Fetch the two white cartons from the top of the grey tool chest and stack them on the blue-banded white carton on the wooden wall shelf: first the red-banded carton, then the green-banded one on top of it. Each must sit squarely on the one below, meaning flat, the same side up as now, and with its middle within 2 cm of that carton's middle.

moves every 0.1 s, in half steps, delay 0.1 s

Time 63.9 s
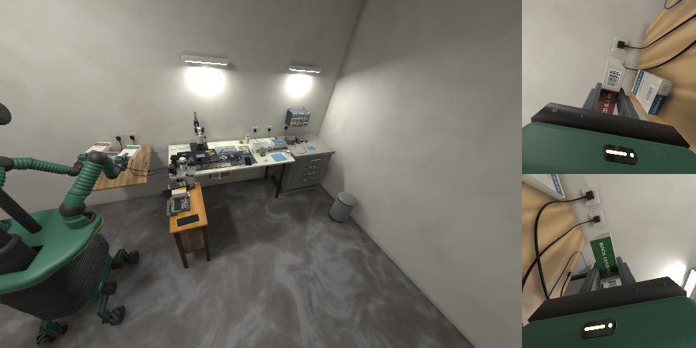C537 R232725574484500599500400500033e272662471 L163727574484500599500600500033e143677456

B476500510
hold
hold
hold
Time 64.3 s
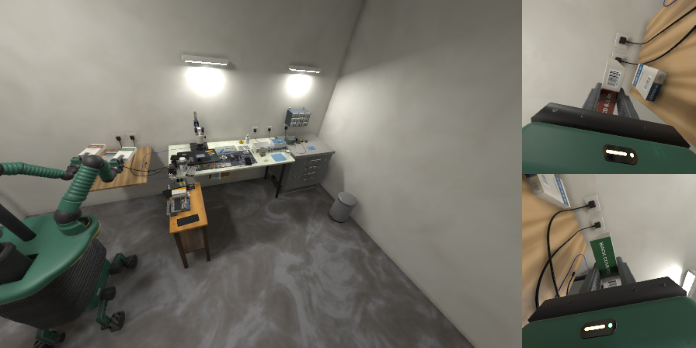C537 R230725566481500598500400500033e272662463 L161726564481500598500600500033e144677444

hold
hold
hold
hold
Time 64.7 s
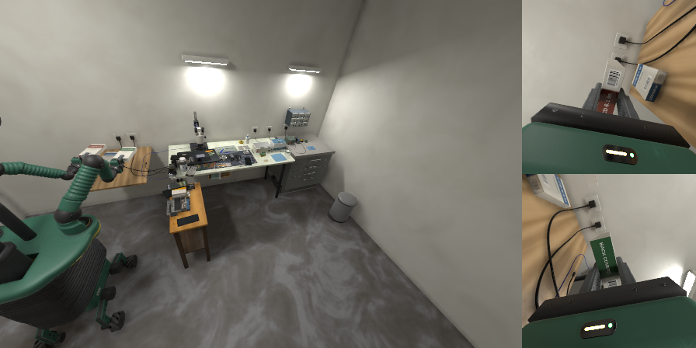C537 R230725566481500598500400500033e272662463 L161727565481500598500600500033e144677444

hold
hold
L496510520498500499500
L492526548496500499500
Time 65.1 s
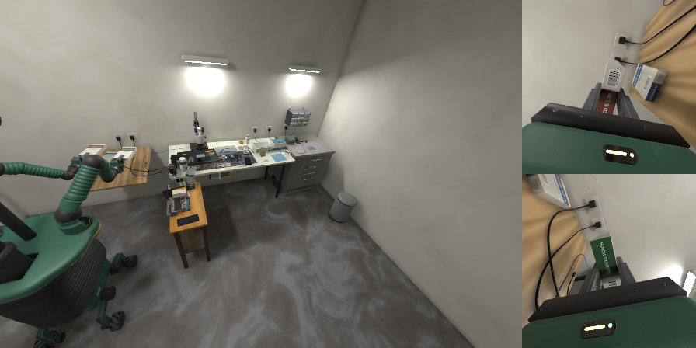C537 R230725566481500598500400500033e272662463 L161727565481500598500600500033e144677444

L491540565493500499500
L491548568491502498500
L492556560488502498500
L492560548488502498500
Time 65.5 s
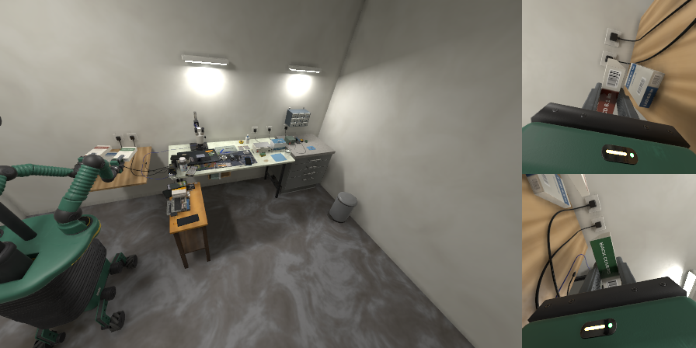C537 R230725567481501598500400500033e272662463 L159737580482507598502600493033e146688450

L495556532491500498500
L495550519496500499500
L496538507
L499526502
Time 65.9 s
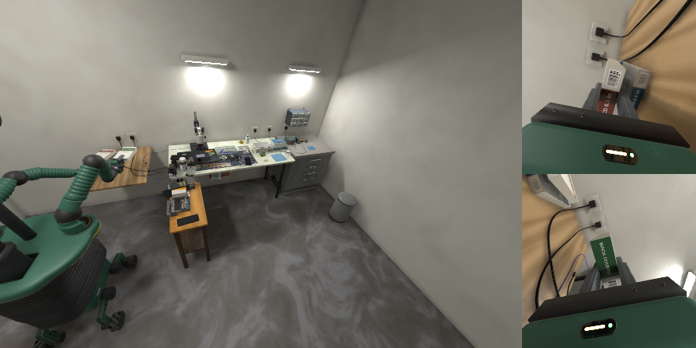C537 R230725567481500598500400500033e272662463 L158749586482513597503599487033e149700454

L500512497
hold
L498496496500500500500
hold
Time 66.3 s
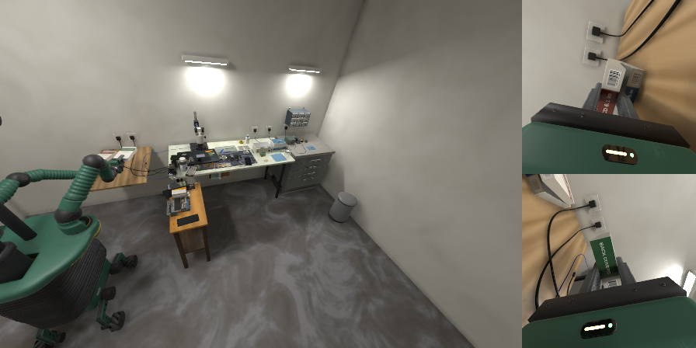C537 R230725567481500598500400500033e272662463 L158752587482513598502599487033e150704455

hold
L498496499500500500540
L498496499500500500540
L500496497500500500540
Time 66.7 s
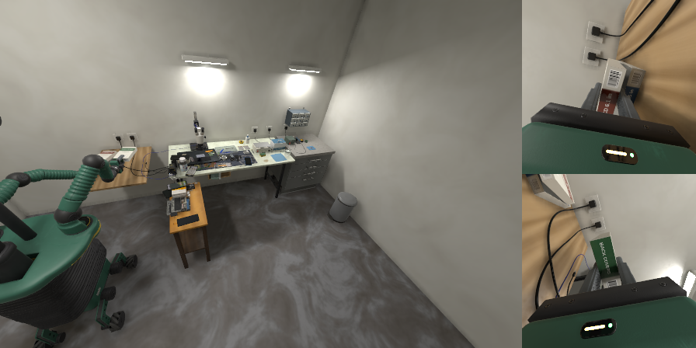C537 R230725567481500598500400500033e272662463 L158752587482513598502599487042e150704455

L498496496500500500540
L498494496500500500536
hold
L500496497
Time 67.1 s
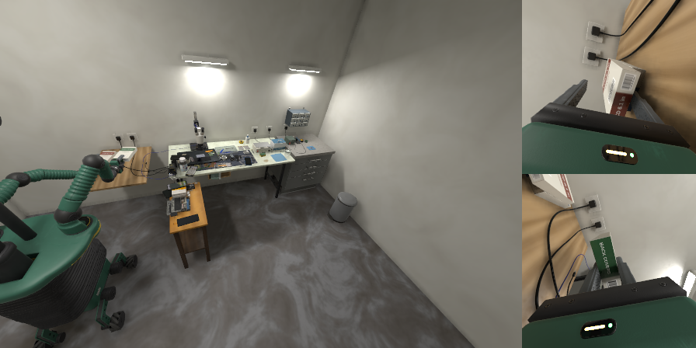C537 R230725567481500598500400500033e272662463 L158752587482514597502599487099e150704455

hold
L501496486
L505496465
L507488451
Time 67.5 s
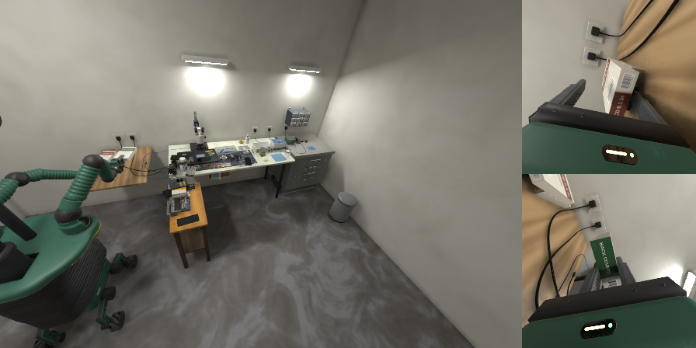C537 R230725567481500598500400500033e272662463 L158752585482514597502599487100e150703455

L508478450
L504466464
L502456488
L497458510
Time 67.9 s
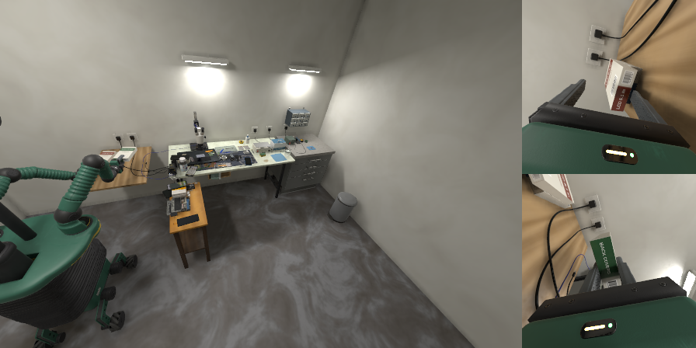C537 R230725567481500598500400500033e272662463 L160748577482513598502599487100e146693452

L495476522
L494492526
L494498529
L494496529
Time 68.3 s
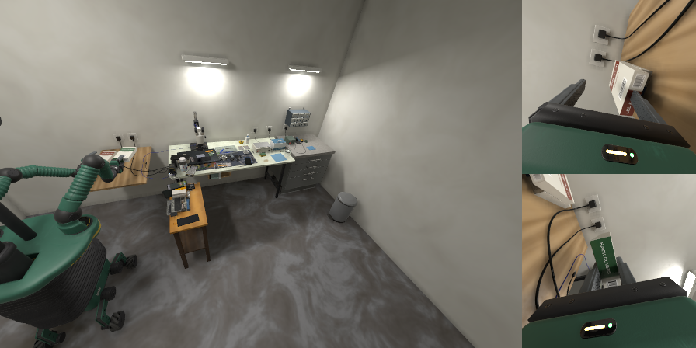C537 R230725567481500598500400500033e272662463 L159744582482514597502599487100e148693452

L493496528
L492496525
L494496523
L497496516
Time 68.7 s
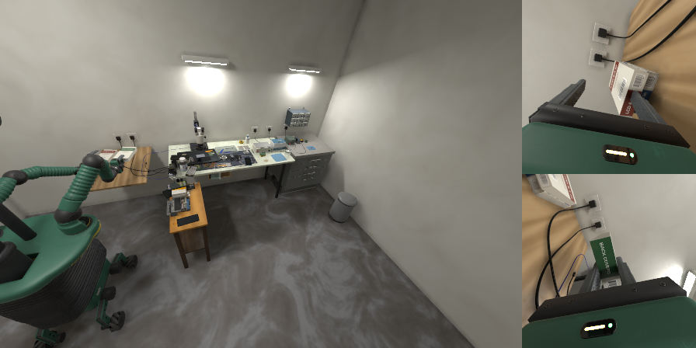C537 R230725567481500598500400500033e272662463 L158744588482514597502599486100e150699454

L496496505
L500494484
L506488458
L511478436
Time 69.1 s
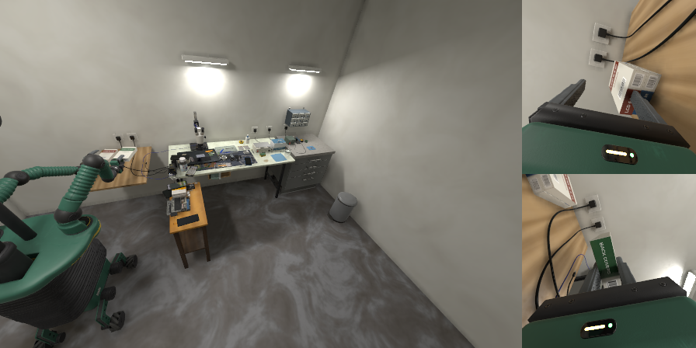C537 R230725567481500598500400500033e272662463 L158744588482514597502599486100e151700454

L511464424
L511452424
L512440429
L509436442
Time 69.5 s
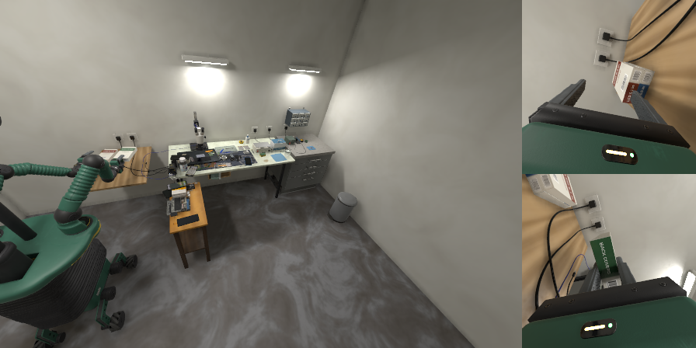C537 R230725567481500598500400500033e272662463 L161736573483513598502599487100e146685449

L504440457
L504456473
L501478486
hold
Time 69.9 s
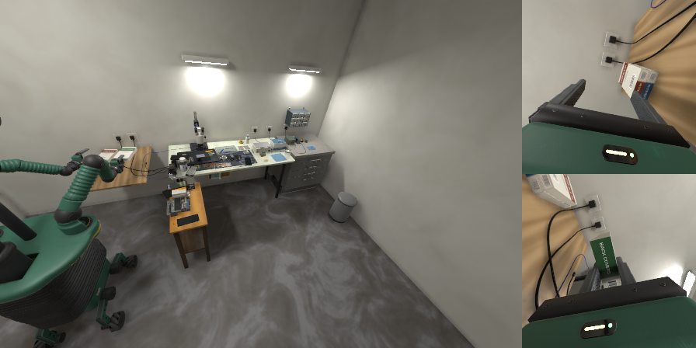C537 R230725566481500598500400500033e272662463 L162726566483514598502599487100e145673442

hold
hold
R477494497 L472492480
R456492497 L445488463
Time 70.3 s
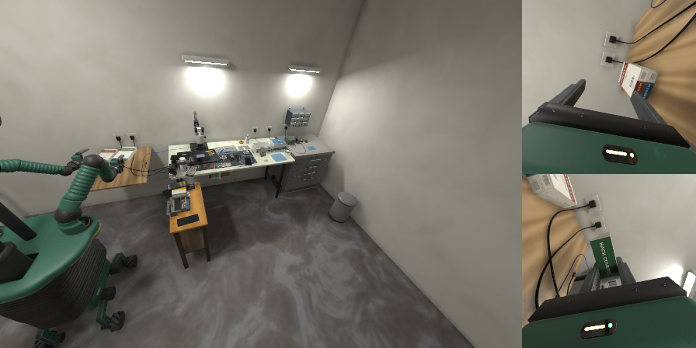C537 R230725567481500598500400500033e272662463 L162727565482514597502599486100e145672441

R436490496 L421484448
R429490496 L412484440
R424492497500498503500 L407484437
R424492497 L406484435
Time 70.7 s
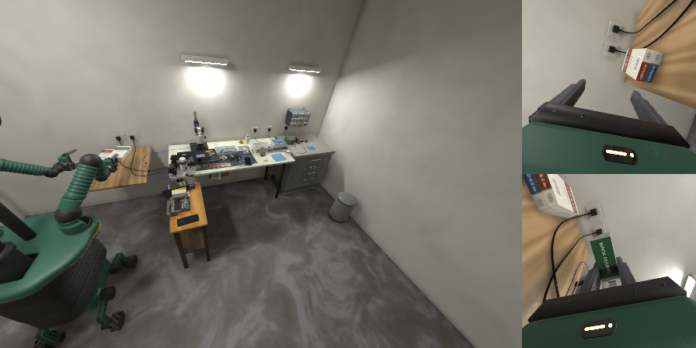C537 R217724567481500598500400500033e266663465 L146724555482513597502599487100e137665433

R424492497 L406486435
R424492497 L406488435
R423494496 L404488437
R423494496500498500500 L404488437
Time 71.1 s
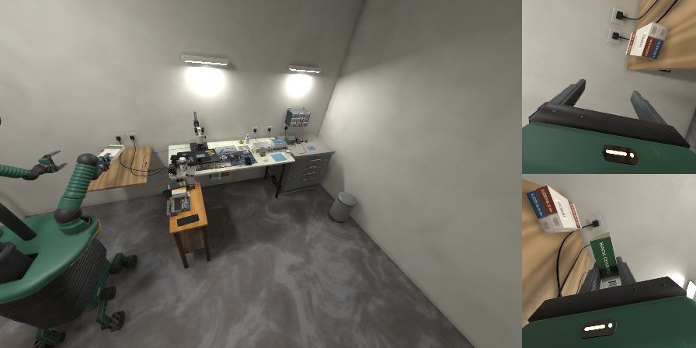C537 R201724567481500598501400501033e259665469 L126722542482514597502599487100e129658421

R424492497 L407488437
R426492496503496500500 L407490437
R426494496 L407490437
R426496499 L407492437
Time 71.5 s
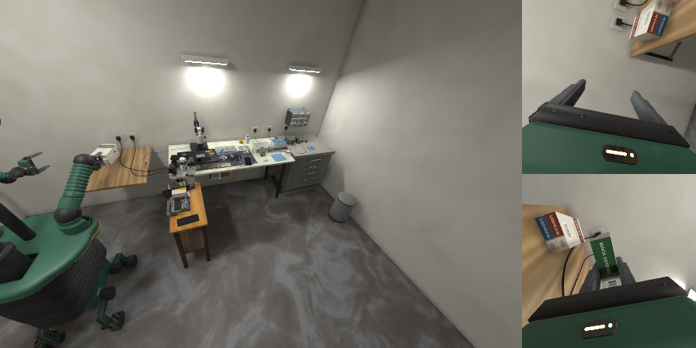C537 R185723567479500598500400500033e250669471 L107720529482514597502599487100e122655409

R426494499500498500500 L409492438
R430494497501496498500 L413492442
R441494496 L425492449
R456496497 L442494460
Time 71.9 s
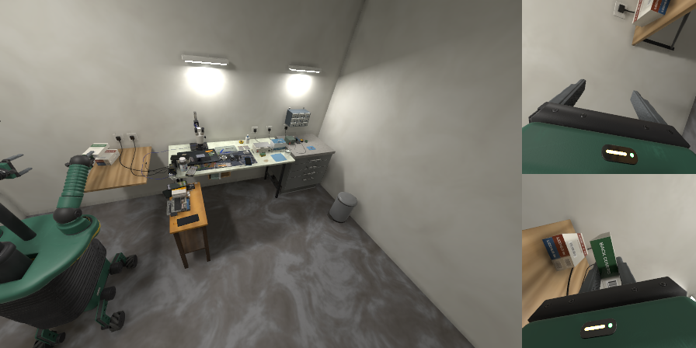C537 R169723567478500598500400500033e241673473 L088719516482514597502599487100e116654398

R476496498 L468494476
R493496499
hold
hold
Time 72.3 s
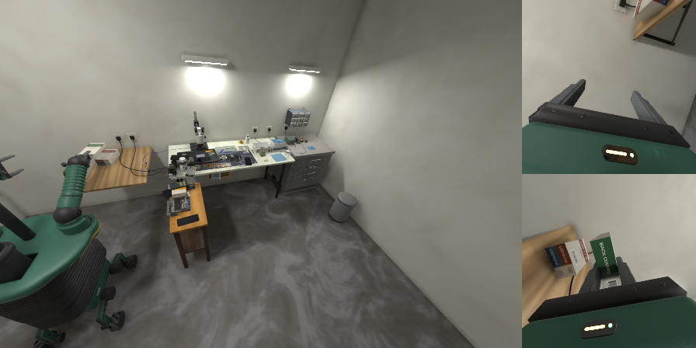C537 R164723567477500597500400500033e237676474 L081719512482514597502599487100e113655393

hold
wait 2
R506496499 L506496499
hold
hold
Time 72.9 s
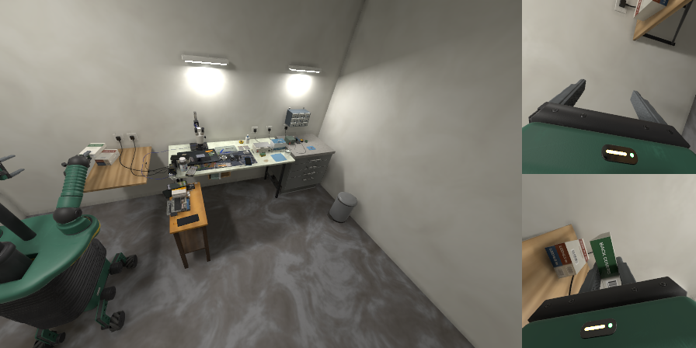C537 R165723567477500597500400500033e237676474 L082719512482514597502599487100e114654393

hold
R495508522500500500500
R489522548497500500500
R485538565496502499500 L503498500
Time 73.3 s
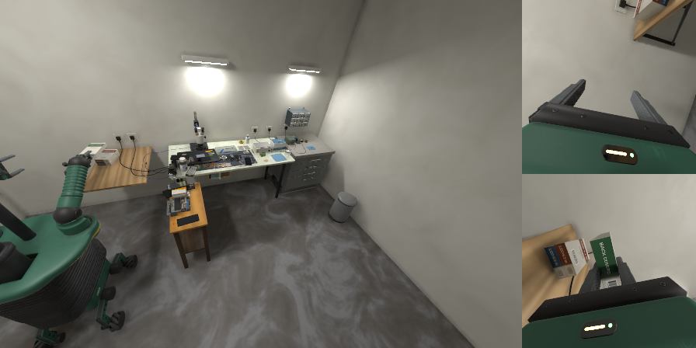C537 R164724568477500597500400500033e236677475 L082719512482513598502599487100e114654393

R484544567496502499500
R484550560494502501500
R486554551494504501500
R492554538496504499500
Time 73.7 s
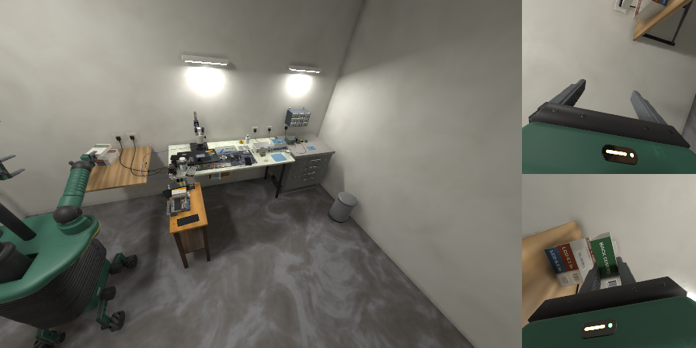C537 R160735584480505598499400505033e231690479 L082719512482514597502599487100e114654393

R495548522496502499500
R501536508
R503526503
R503514500
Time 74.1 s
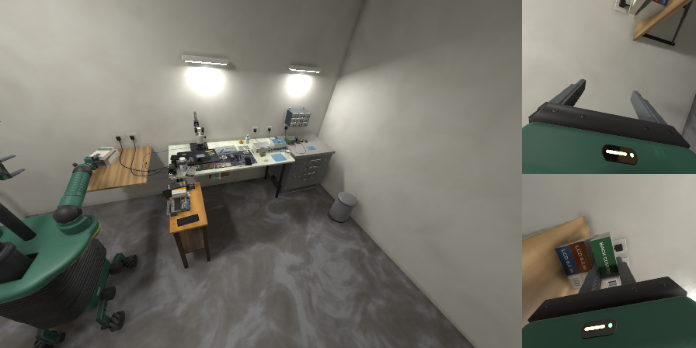C537 R159744588481508598499400507033e226700480 L082719512482514597502599487100e114654393

hold
hold
hold
R503496497500500500540
R503496497500500500540
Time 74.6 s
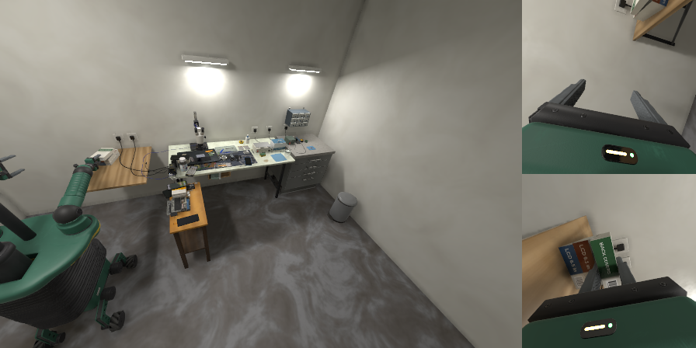C537 R159746589481508598499400507033e226702480 L082719512482514597502599487100e114654393

R501496498502500501540
R503496500502500501540
R504498498500500500529
hold
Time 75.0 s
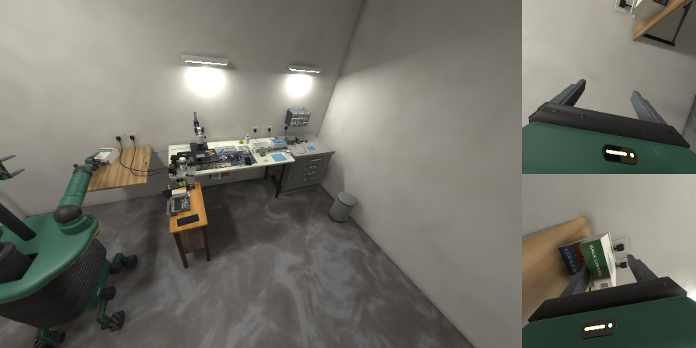C537 R159746589481507598499400507086e226702480 L082719512482514597502599487100e114654393

R501496498
hold
R504496485
R509496464
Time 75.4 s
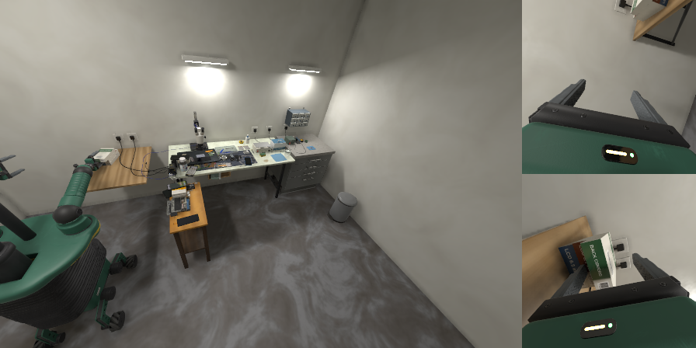C537 R159746588481507598499400507100e226702480 L082719512482514597502599487100e114654393

R512484451
R511468452
R507452469
R505444491500500500500
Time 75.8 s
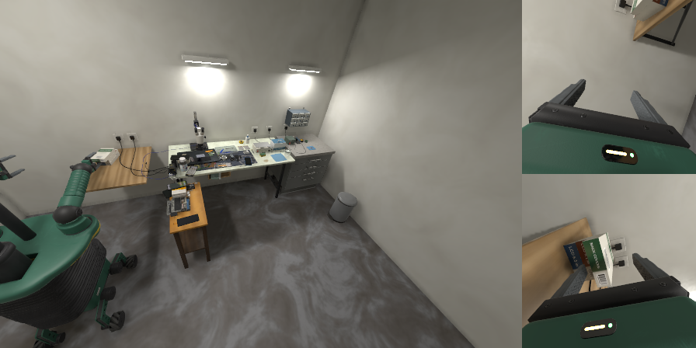C537 R160742579481507598499400507100e229694480 L082719512482513598502599487100e114654393

R500452513
R497474529
R495490537
R494496539
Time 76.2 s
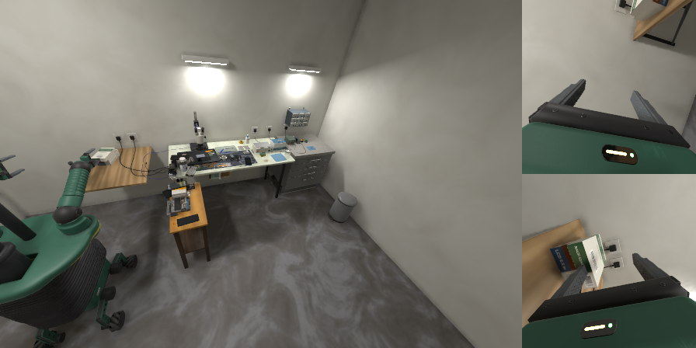C537 R160735582481507598499400507100e230690479 L082719512482513598502599487100e114654393

R495496537
R495498535
R498498524
R501498511
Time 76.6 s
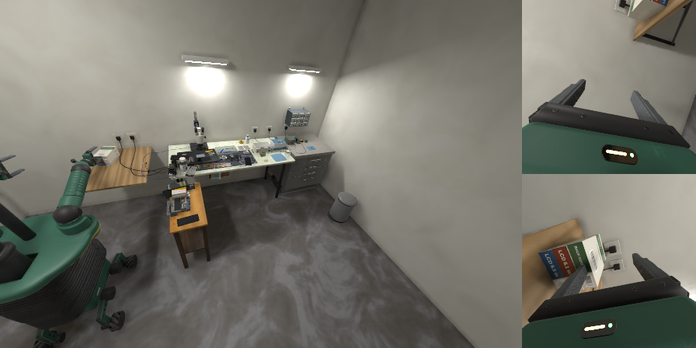C537 R158735591481507598499400507100e227696479 L082719512482514597502599487100e114654393

R505494488
R511492462
R516484440
R517476426
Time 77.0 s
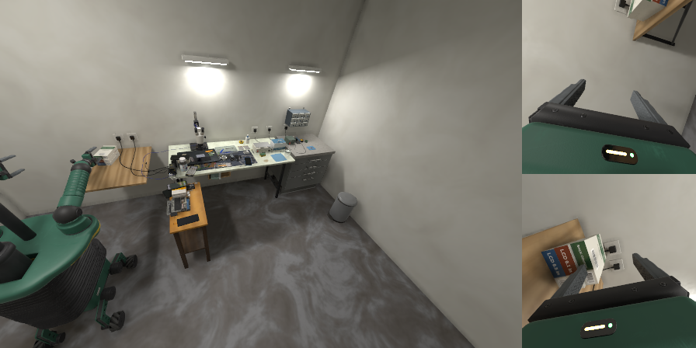C537 R159735587481507598499400507100e228694479 L082719512482514597502599487100e114654393

R516464420
R516456420e527440480
R517450423
R516448427
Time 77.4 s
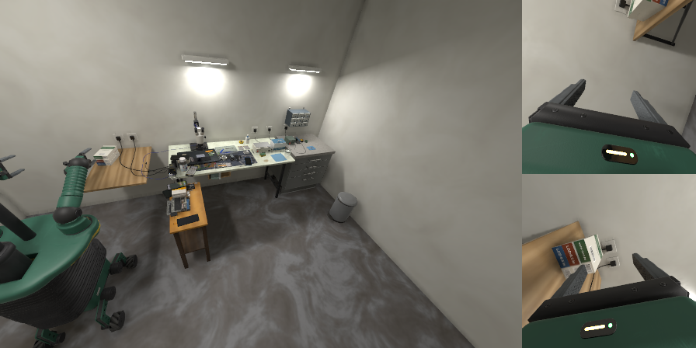C537 R162728570480507598499400507100e234680476 L082719512482513598502599487100e114654393

R515450437
R512456451
R510468466
R506484484
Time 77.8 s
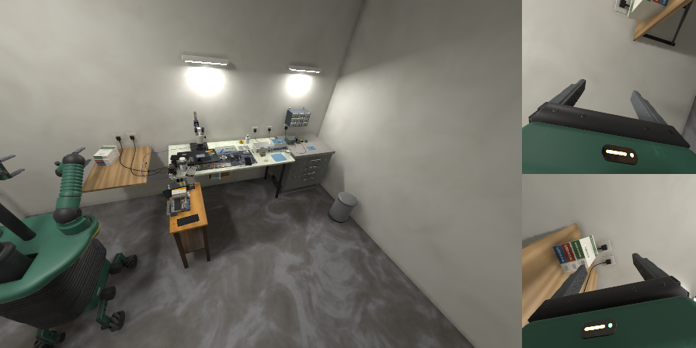C537 R164719558480507598499400507100e237669470 L082719512482513598502599487100e114655393

hold
hold
hold
hold
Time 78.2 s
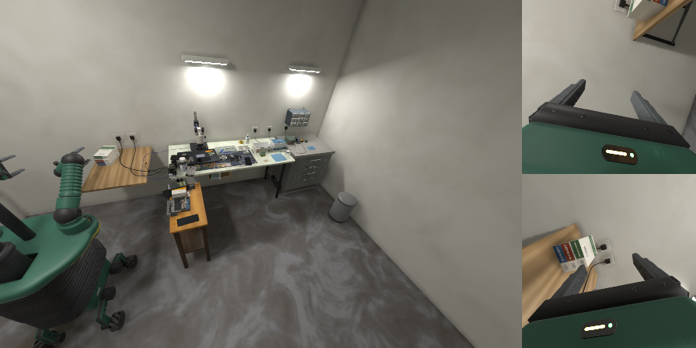C537 R165718557481507598499400507100e238667468 L082719512482514597502599487100e114655393

hold
hold
hold
hold
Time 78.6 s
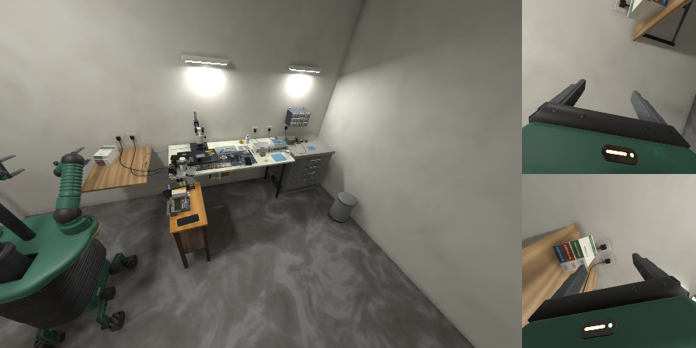C537 R165718557481507598499400507100e238667468 L082719512482514597502599487100e114654393

hold
hold
hold
hold
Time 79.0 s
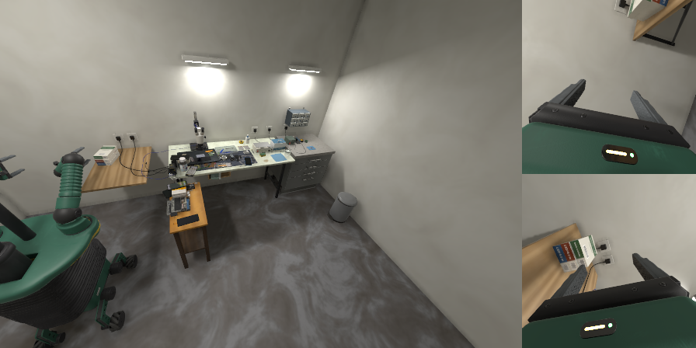C537 R165718557481507598499400507100e238667468 L082719512482514597502599487100e114654393

done
